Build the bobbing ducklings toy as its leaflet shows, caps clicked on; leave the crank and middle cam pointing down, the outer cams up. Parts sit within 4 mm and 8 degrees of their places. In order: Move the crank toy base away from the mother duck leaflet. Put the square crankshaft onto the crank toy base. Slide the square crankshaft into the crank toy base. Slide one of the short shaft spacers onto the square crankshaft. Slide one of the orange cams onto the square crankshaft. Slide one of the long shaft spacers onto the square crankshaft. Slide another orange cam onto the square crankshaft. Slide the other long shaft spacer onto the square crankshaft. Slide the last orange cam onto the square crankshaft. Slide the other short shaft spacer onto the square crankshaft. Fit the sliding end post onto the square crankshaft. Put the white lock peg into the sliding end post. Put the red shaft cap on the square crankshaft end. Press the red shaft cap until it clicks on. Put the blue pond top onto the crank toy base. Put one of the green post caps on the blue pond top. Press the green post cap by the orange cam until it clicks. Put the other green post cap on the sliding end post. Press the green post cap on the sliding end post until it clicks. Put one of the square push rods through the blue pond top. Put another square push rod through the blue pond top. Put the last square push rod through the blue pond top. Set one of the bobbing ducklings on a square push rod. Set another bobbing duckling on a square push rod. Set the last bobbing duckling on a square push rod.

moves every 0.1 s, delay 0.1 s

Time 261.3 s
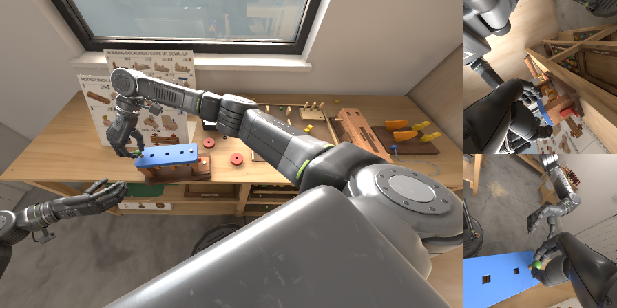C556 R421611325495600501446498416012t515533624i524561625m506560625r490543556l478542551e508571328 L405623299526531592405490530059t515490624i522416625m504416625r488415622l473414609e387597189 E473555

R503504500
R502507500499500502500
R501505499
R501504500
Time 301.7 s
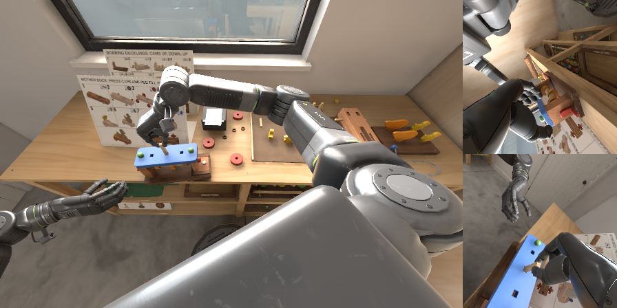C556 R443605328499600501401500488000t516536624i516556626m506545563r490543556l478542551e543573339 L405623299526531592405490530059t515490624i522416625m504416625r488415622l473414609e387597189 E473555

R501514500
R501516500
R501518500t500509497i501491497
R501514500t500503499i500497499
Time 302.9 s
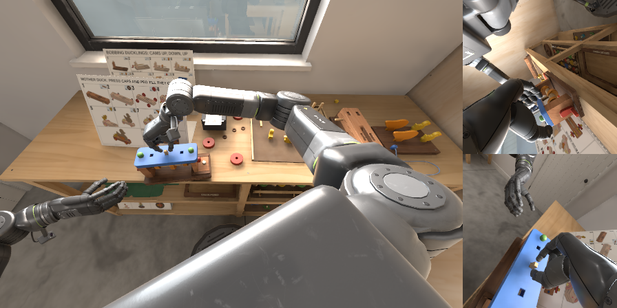C556 R445610329499600501401499488012t515528625i515565626m506544565r490542559l478541554e546575339 L405622299526531592405490530059t515490624i522416625m504416625r488415622l473414609e387596189 E473555

R531472515500501500500m500499507r500497504l501498504
R541476520500502500500t500498500i500501500m500500505r500498504l501499504
R547480524500504500500m500500505
R550486526499507500500t500499500r500500502l500500502e547488496
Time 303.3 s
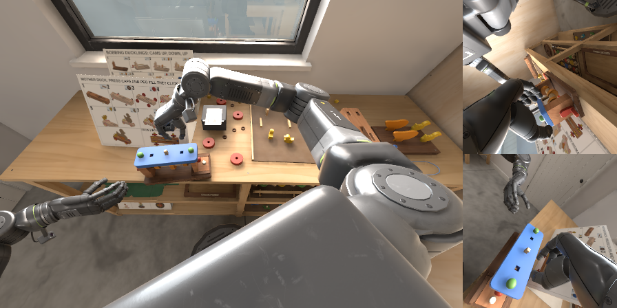C556 R457601336499600501401499490013t515527624i515567626m506543572r490540563l479539558e555572340 L405622299526531592405490530059t515490624i522416625m504416625r488415622l473414609e387596189 E473555

R550490525499511500500r500500502
R549493525500515499500m500500501
R549497524500518499500
R549498525500519500500
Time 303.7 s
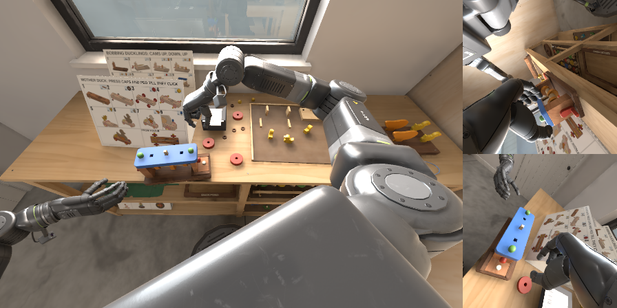C556 R477598346499600501400499507014t515526624i515567626m506543574r490540565l479539559e574568337 L405623299526531592405490530059t515490624i522416625m504416625r488415622l473414609e386597189 E473555

R551499526499520500500
R552500527499520500500
R552501527500520499500
R552502527500519499500
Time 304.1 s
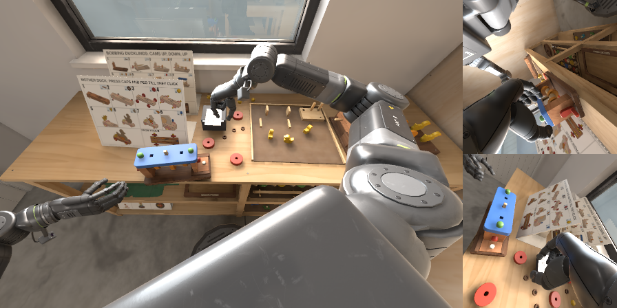C556 R500598359499600501408499538014t515526624i515567626m507543574r490540565l479539559e597564326 L405623299526531592405490530059t515490624i522416625m504416625r488415622l473414609e386597189 E473555

R551504526500518500500
R551504527500518500500
R552505528500519500500
R551506527500518500500
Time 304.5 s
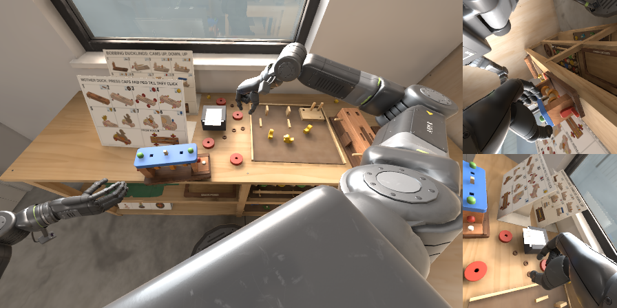C556 R519600368499600501419499558014t515526624i515567626m507543574r490540565l479539559e606560319 L405622299526531592405490530059t515490624i522416625m504416625r488415622l473414609e386597189 E473555

R551506527500518499500
R551507527500518499500
R551508527500518500500
R550508526500518500500
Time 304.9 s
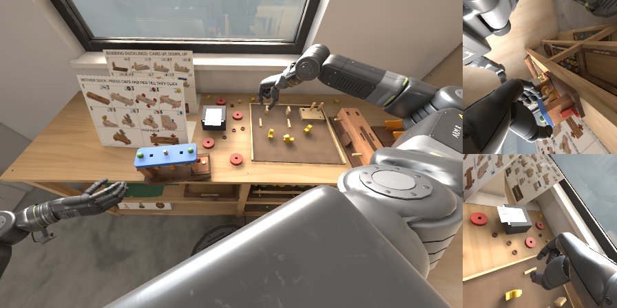C556 R542603381499600500439499579014t515526624i515567626m507543574r490540565l479539559e615555309 L405622299526531592405490530059t515490624i522416625m504416625r488415622l473414609e386597189 E473555

R551508527500519500500
R551509527500519499500
R551511527500519499500
R549511527500519500500
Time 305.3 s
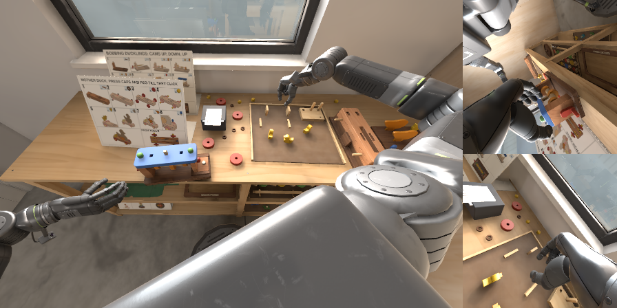C556 R563607392499600500462500592014t515526624i515567626m507543574r490540565l479539559e618553306 L405622299526531592405490530059t515490624i522416625m504416625r488415622l473414609e386597189 E473555

R550511526500520500500
R548511525500520499500
R548512525500519499500
R546514525500516499500
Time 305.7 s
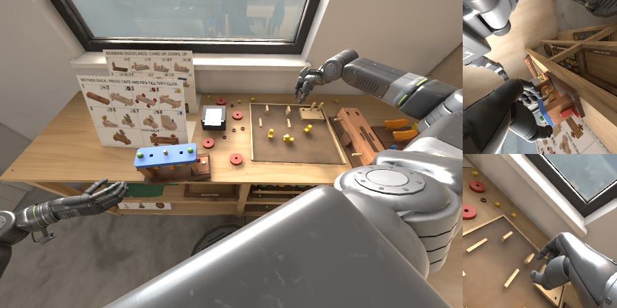C556 R584612402499600500489500599014t515526624i515567626m507543574r490540565l479539559e617554307 L405622299526531592405490530059t515490624i522416625m504416625r488415622l473414609e386597189 E473555

R546515525501513499500
R547516525501509499500e490509513
R545517524501506500500e487510516
R540517522
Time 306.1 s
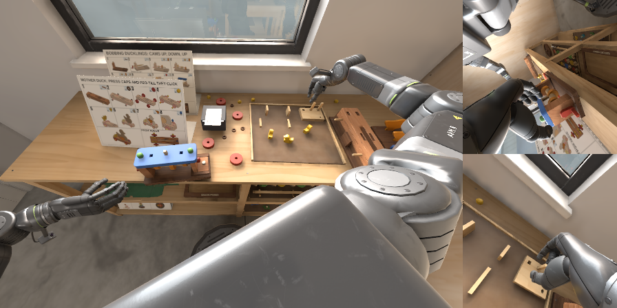C556 R601618411500600500502500600014t515526624i515567626m507543574r490540565l479539559e614557310 L405622299526531592405490530059t515490624i522416625m504416625r488415622l473414609e386597189 E473555

R533517518
R523513514500500499500
R513508509
R506504504
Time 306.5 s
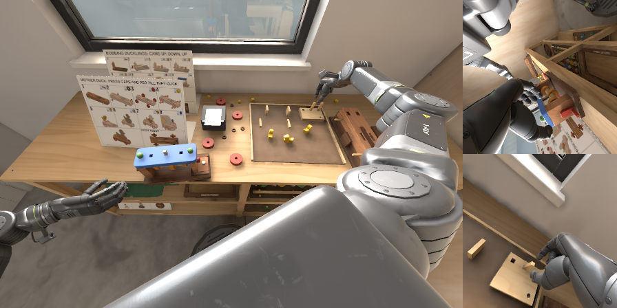C556 R613625418499600500504500600014t515526624i515567626m507543574r490540565l479539559e607563317 L405622298526531592405490530059t515490624i522416625m504416625r488415622l473414609e386597189 E473555

hold
hold
hold
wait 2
R497498500
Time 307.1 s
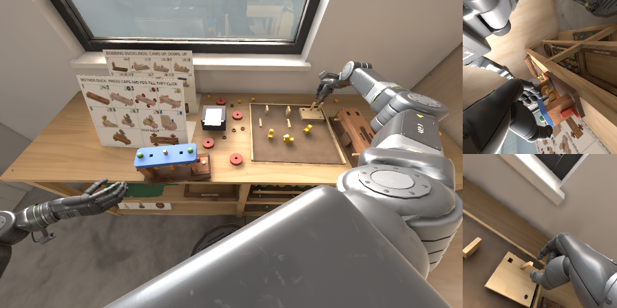C556 R615626419500600500504500600014t515526624i515567626m507543574r490540565l479539559e605564319 L405622299526531592405490530059t515490624i522416625m504416625r488415622l473414609e386597189 E473555

hold
hold
hold
R498505501
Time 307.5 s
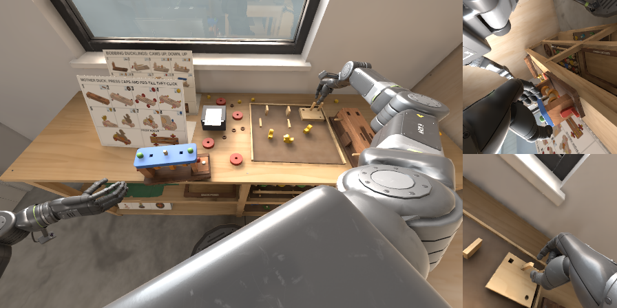C556 R614626419500600500504500600014t515526624i515567626m507543574r490540565l479539559e605564319 L405622299526531592405490530059t515490624i522416625m504416625r488415622l473414609e386597189 E473555

R497511502
R497514502
R499513501t500503500i500495500
R499509500t500505500i500493500
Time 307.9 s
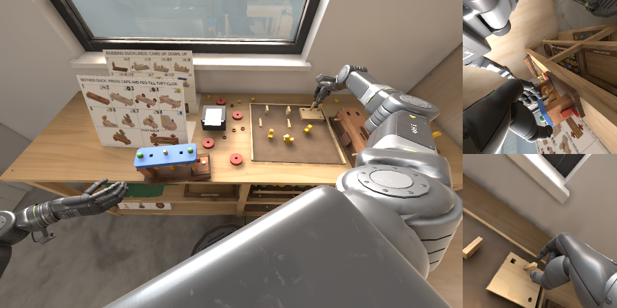C556 R614631420500600500504500600013t515527624i515566626m507543574r490540565l479539559e603567320 L405622299526531592405490530059t515490624i522416625m504416625r488415622l473414609e386597189 E473555

R499505499t500505500i500493500
Rt500505500i501492500
Rt500505500i501493500
Rt500505500i501492499
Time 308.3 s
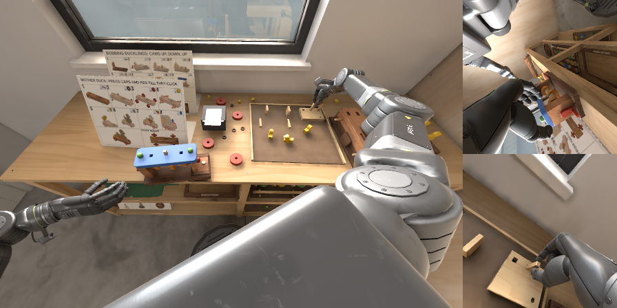C556 R614632419500600500504500600003t515532625i516558626m507543574r490540565l479539559e603567320 L405622299526531592405490530059t515490624i522416625m504416625r488415622l473414609e386597189 E473555

Rt500505500i501493499
R499499500t500503499i501494498
Rt501508497i502491497m500500498r500501499l500500499
Rt501513495i502487495m500500497r500500497l501500497
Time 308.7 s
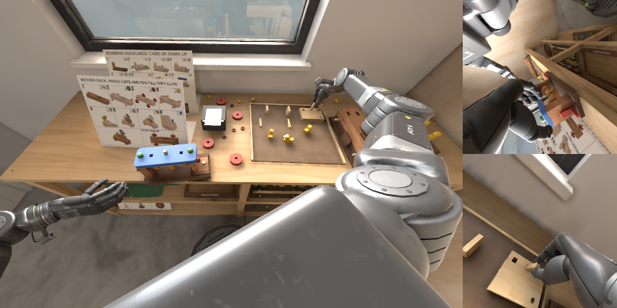C556 R614632420500600500504500600001t515533625i516554626m507543574r490540565l479539559e602567320 L405622299526531592405490530059t515490624i522416625m504416625r488415622l473414609e386597189 E473555

hold
Rt501513496i502487495m500500497r500500497
R499497499m500500497r500500497l501501497
R499495499m500500497
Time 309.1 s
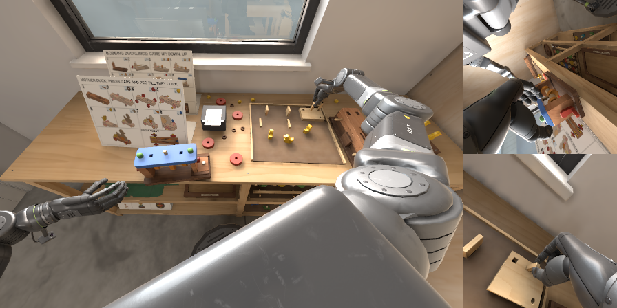C556 R613633420500600500504500600000t515534624i516554626m507543571r490540562l479539556e602567320 L405622299526531592405490530059t515490624i522416625m504416625r488415622l473414609e386597189 E473555

R498489498500499499500m500500497r500500497
R494482497500497499500m500500497r500500497l500500498
R487476493500494500500
R477472488500491500500m500500497r499501498l500500498
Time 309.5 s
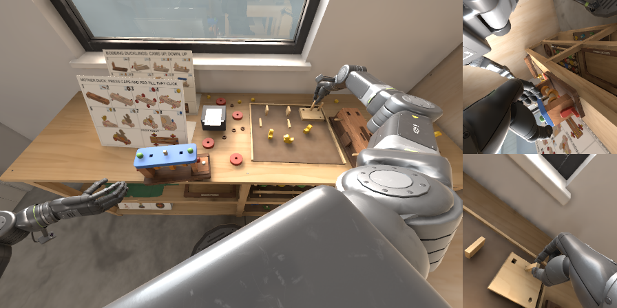C556 R612628419501600500501500600000t515534624i517554626m507543567r491540559l479540553e604566319 L405622299526531592405490530059t515490624i522416625m504416625r488415622l473414609e386597189 E473555

R467470482499487500500
R459472479499484500500
R453474476499483500500t502512496m500501498r500501499l500501499
R452476476499484500500
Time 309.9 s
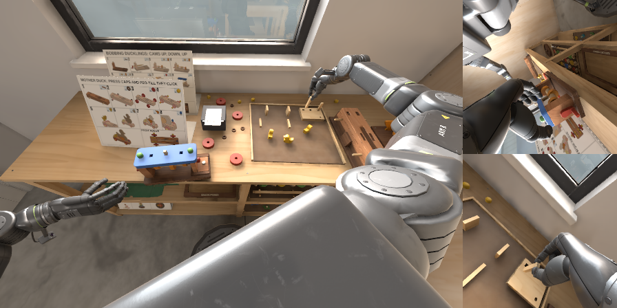C556 R598617412501600500482500598000t515534624i517554626m507543564r490541557l479540552e612559313 L405622299526531592405490530059t515490624i522416625m504416625r488415622l473414609e386597189 E473555

R451477476499485500500
R450479475499485500500m500501499r500501499l500501499
R450481475499486500500
R450482475499486500500
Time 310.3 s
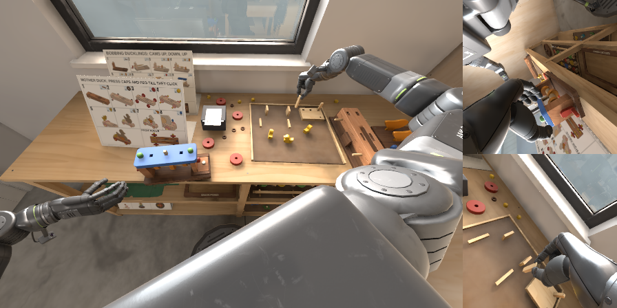C556 R576607400502600499460502592000t515534624i517554626m507545563r490542556l478542551e616554308 L405622299526531592405490530059t515490624i522416625m504416625r488415622l473414609e386597189 E473555

R449483476499487500500
R449485475499487500500
R449485475499487500500
R449486475499487500500e494501509
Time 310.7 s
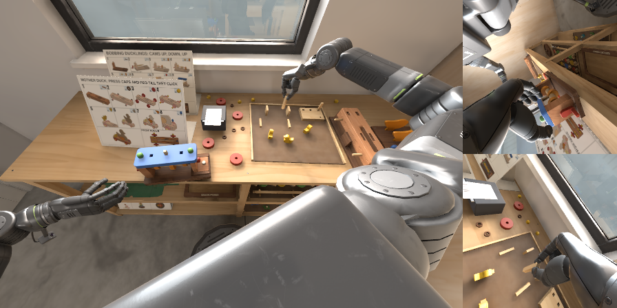C556 R556601390503600499444503583000t515534624i517554626m507545562r490542556l478542551e615555309 L405622299526531592405490530059t515490624i522416625m504416625r488415622l473414609e386597189 E473555

R450487475499488500500
R449487475499488500500
R449488474499488500500
R449489474499488500500
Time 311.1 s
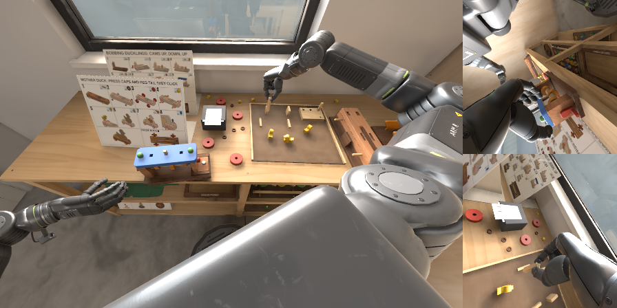C556 R538597381504600499432503573000t515534624i517554626m507545562r490542556l478542551e612555313 L405622299526531592405490530059t515490624i522416625m504416625r488415622l473414609e386597189 E473555

R449490474499488500500
R449490475499488500500t503512497r499501500
R448490474499488500500
R449491475499488500500
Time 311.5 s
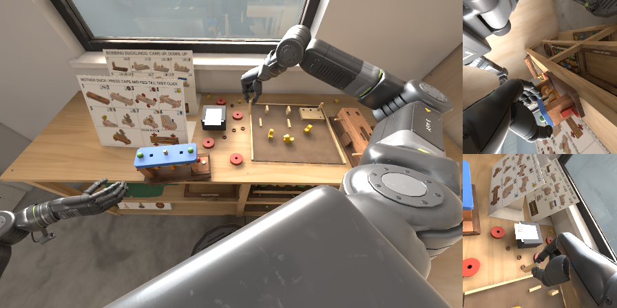C556 R515592369504600498419505559001t516534624i517554626m507545562r490543556l478542551e601560324 L405622299526531592405490530059t515490624i522416625m504416625r488415622l473414609e386597189 E473555

R450492474499488500500
R450493475499488500500e466503522
R450493474499487500500
R449494474499487500500
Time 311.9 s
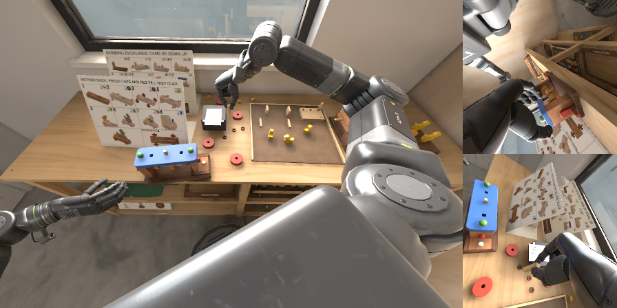C556 R497590360505600498411505546000t516534625i517554626m507545562r489543556l478542551e591562331 L405622299526531592405490530059t515490624i522416625m504416625r488415622l473414609e386597189 E473555

R449495474500487500500
R449496474500487500500
R450496474499486500500
R450497474499486500500
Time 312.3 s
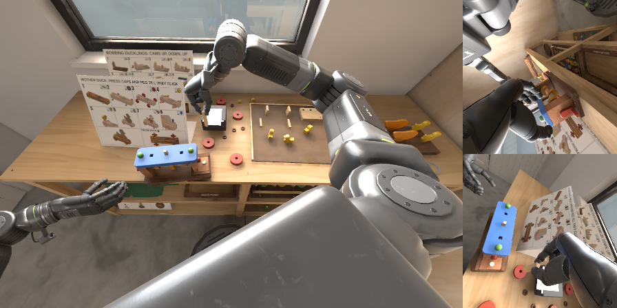C556 R476588350506600498404506528001t516534625i517554626m507545562r489543556l478542551e573563338 L405622299526531592405490530059t515490624i522416625m504416625r488415622l473414609e386597189 E473555

R450498473499485500500
R450500473500484500500
R450503474500484500500e450498501
R451505475500486500500
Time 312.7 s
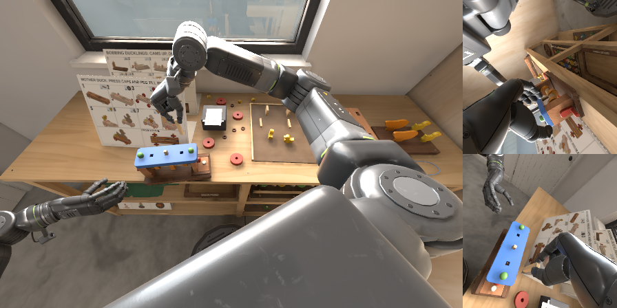C556 R455588339507600499400507507001t516534625i517554626m507545562r489543556l478542551e552564342 L405623299526531592405490530059t515490624i522416625m504416625r488415622l473414609e386597189 E473555

R453508475500488501500
R456514476499491501500
R463518480500495501500
R473520485500498501500
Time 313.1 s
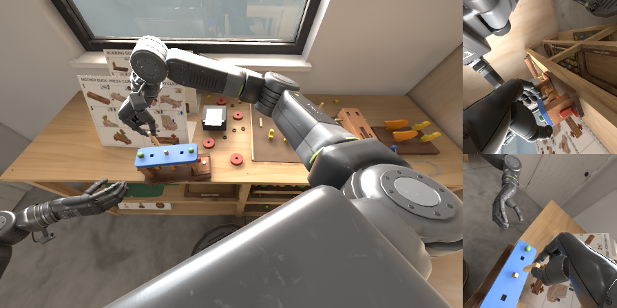C556 R436593329508600499401508491001t516534625i517554626m507545562r489543556l478542551e532565340 L405623299526531592405490530059t515490624i522416625m504416625r488415622l473414609e387597189 E473555

R483519490
R492514495
R498507498t502513496i501488496
R501502500
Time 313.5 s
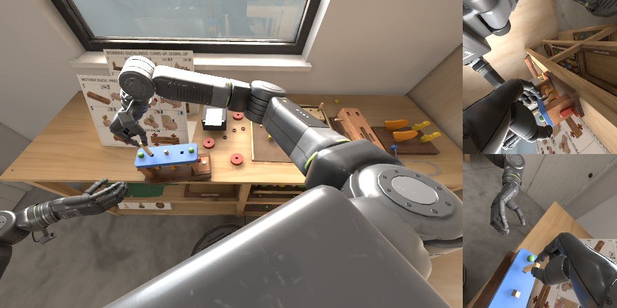C556 R429600326507600499401507490001t516534625i517554626m507545562r489543556l478542551e525568337 L405623299526531592405490530059t515490624i522416625m504416625r488415622l473414609e387597189 E473555

hold
hold
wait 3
R503499500
R504499499
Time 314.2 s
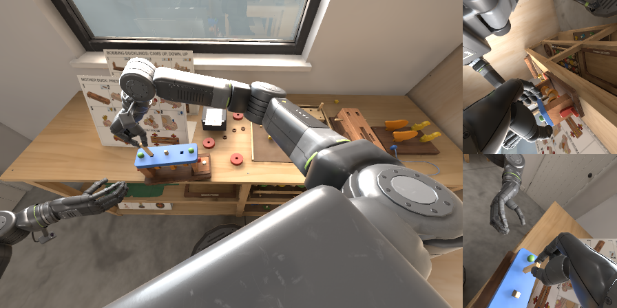C556 R429601326507600499401507490000t516535625i516555626m507545562r489543556l478542551e525569337 L405623299526531592405490530059t515490624i522416625m504416625r488415622l473414609e387597189 E473555

hold
hold
R501499500
hold
R501499500500499500500
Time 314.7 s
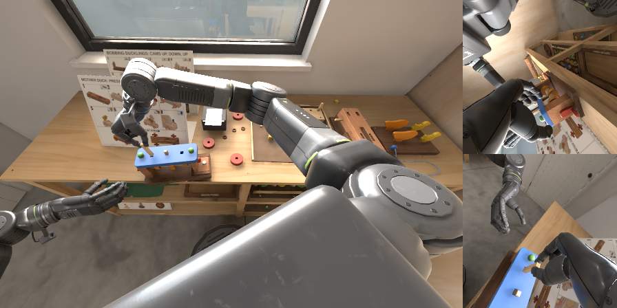C556 R430601326507600499401507490000t516535625i516555626m507545562r489543556l478542551e526569337 L405623299526531592405490530059t515490624i522416625m504416625r488415622l473414609e387597189 E473555

R501499500500499501500
R502499501500498503500
R502500501500497505500
R503501502500496505500
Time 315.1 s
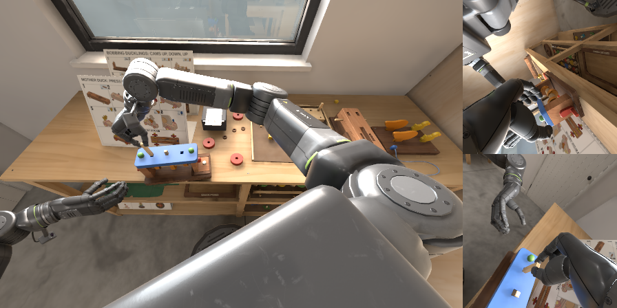C556 R430601326504600499401503487000t516535625i516555626m507545562r489543556l478542551e527570337 L405623299526531592405490530059t515490624i522416625m504416625r488415622l473414609e387597189 E473555

R502502502500496504500
R502503501500497503500
R501505500499499502500
R501505500
